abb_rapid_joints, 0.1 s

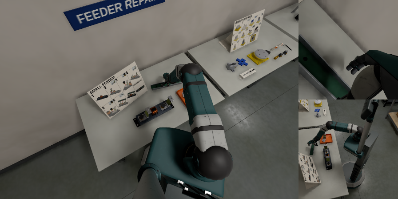R joints -22 85 70 -12 -15, 654 247 904, 8 -13 -99, 83 55 0, 76, tips 15 1 125, 21 92 126, 4 92 125. Torso joints 936. Base. Head 19 65. Camera -2 192 1866, 41 14 -90, 32 -95 0
MoveAbsJ [-22.0,84.5,69.8,-12.1,-14.6], vmax, fine, tool0;
g_MoveTo 75.8;
Set_thumb [14.9,1.2,124.6];
Set_index [21.1,91.9,125.6];
Set_middle [3.7,92.1,125.3];
Set_torso [936.4];
Set_base [0.0,0.0,0.0];
Set_head [18.7,64.7];

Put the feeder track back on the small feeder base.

MoveAbsJ [-21.8,84.5,70.0,-12.7,-14.9], vmax, fine, tool0;
g_MoveTo 75.9;
Set_thumb [15.0,0.7,125.0];
Set_index [21.0,92.1,125.6];
Set_middle [3.8,92.3,125.4];
Set_base [0.1,0.0,0.0];
